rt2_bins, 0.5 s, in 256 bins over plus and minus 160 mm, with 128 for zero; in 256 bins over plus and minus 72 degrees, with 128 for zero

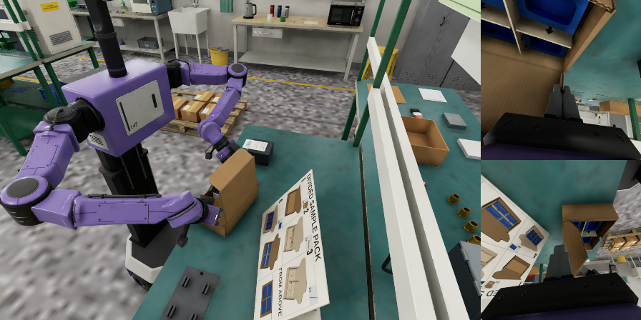R 557 -172 185, 5 63 -78, -99 -4 -9, 0. L 509 101 146, 73 4 -69, -6 100 -1, 6. Base. Camera 861 -582 820, -37 68 -63, 88 47 0

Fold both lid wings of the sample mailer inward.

0 115 127 124 129 129 119 255 130 128 129 128 130 128 255 128 128 128
